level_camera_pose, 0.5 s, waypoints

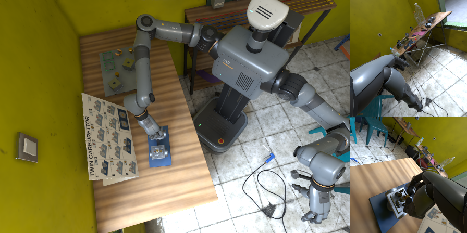R -132 945 313, -1 100 0, 61 0 -80, 2, tips 17 33 108, 25 59 109, 6 43 74, -13 40 66. L 460 826 -19, -1 100 0, -16 0 99, 96, tips 17 13 122, 29 -106 123, 6 -107 125, -18 -107 121. Base. Camera 1064, -3 92 39, 100 3 0
R467736328499600500561500420002t500500500i500500500m500500500r500500500 L615706245499600500484500599096t500500500i500500500m500500500r500500500 B500500500

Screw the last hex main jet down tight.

R468736328500600500599500515002i500499500m500501499
